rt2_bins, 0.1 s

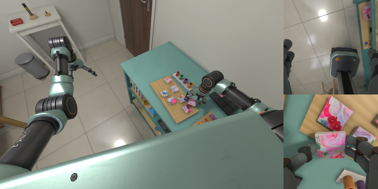R 348 -433 64, -1 0 -100, 68 74 0, 46, tips 0 -31 145, 12 31 147, -12 31 146. L 656 236 161, 0 0 -100, 0 -100 0, 126, tips 0 75 145, 12 -74 147, -12 -74 147. Base. Camera 118 -19 727, 48 -12 -87, -25 -97 0

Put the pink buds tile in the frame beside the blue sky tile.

0 131 108 128 127 129 145 193 128 128 128 128 128 128 128 128 128 128 128 128 128 128 128 0 128 128 128 128 128 128 128 128 128 128 128 128
